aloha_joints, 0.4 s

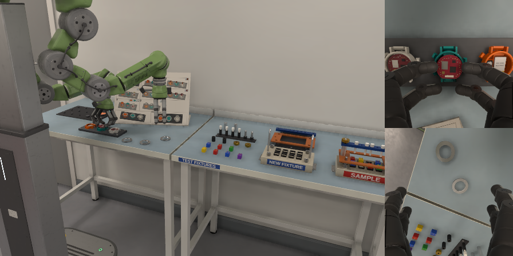R joints 30 -36 76 71 122 145 65, 372 -367 135, 0 0 -100, 89 46 0, 126, tips 18 -74 147, 18 74 147, -18 74 147, -18 -74 147. L joints -32 6 15 82 128 145 64, 389 -25 23, -18 0 -98, 3 100 0, 31, tips 18 24 130, 18 -23 131, -18 -18 129, -18 18 129. Torso joints 764. Base. Camera -878 -1041 612, 87 35 -36, 38 -92 1
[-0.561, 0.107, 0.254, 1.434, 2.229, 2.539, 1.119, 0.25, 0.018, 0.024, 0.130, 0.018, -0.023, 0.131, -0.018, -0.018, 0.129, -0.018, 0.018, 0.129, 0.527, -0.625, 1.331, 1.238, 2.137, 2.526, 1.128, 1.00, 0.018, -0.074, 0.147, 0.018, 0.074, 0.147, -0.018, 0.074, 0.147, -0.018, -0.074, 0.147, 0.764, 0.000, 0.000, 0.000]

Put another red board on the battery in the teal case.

[-0.562, 0.110, 0.246, 1.433, 2.242, 2.525, 1.131, 0.13, 0.018, 0.022, 0.129, 0.018, -0.020, 0.130, -0.018, -0.020, 0.130, -0.018, 0.020, 0.130, 0.527, -0.625, 1.331, 1.238, 2.137, 2.526, 1.128, 1.00, 0.018, -0.074, 0.147, 0.018, 0.074, 0.147, -0.018, 0.074, 0.147, -0.018, -0.074, 0.147, 0.764, 0.000, 0.000, 0.000]
